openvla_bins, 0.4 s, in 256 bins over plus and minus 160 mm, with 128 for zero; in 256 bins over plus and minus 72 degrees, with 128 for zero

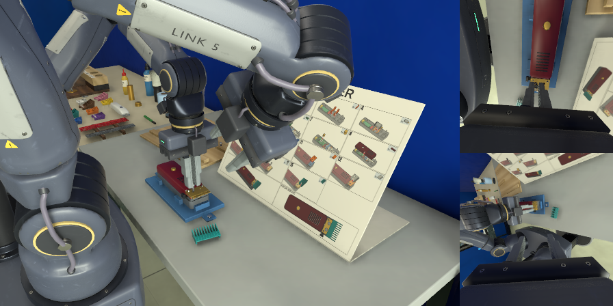R -5 -7 533, -38 39 84, 42 88 -21, 46. L -80 59 779, 3 90 43, 82 -27 50, 8. Base. Camera 469, -3 -90 -44

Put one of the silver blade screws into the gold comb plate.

128 128 128 128 128 128 106 128 131 130 128 128 128 0 128 128 128
